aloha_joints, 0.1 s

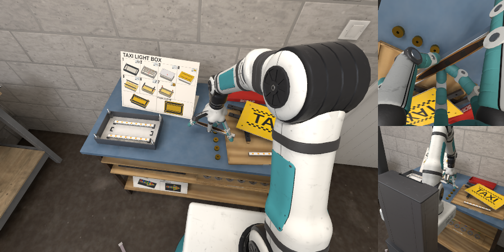R joints -19 25 110 1 44 34, 532 161 113, 0 1 -100, 96 -28 -1, 14, tips 0 -15 145, 100 -32 140, 8 12 145, -8 12 145, -100 -32 140. Torso joints 718. Base. Head 8 53. Camera 16 198 796, 59 8 -80, 14 -99 0
[-0.323, 0.442, 1.928, 0.014, 0.770, 0.596, 0.09, 0.000, -0.015, 0.145, 0.100, -0.032, 0.140, 0.008, 0.012, 0.145, -0.008, 0.012, 0.145, -0.100, -0.032, 0.140, 0.718, 0.000, 0.000, 0.000, 0.140, 0.926]

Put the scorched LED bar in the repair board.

[-0.234, 0.418, 1.969, 0.001, 0.754, 0.909, 0.00, 0.000, 0.013, 0.124, 0.100, -0.032, 0.140, 0.004, -0.011, 0.131, -0.005, -0.011, 0.131, -0.100, -0.032, 0.140, 0.718, 0.000, 0.000, 0.000, 0.138, 0.926]
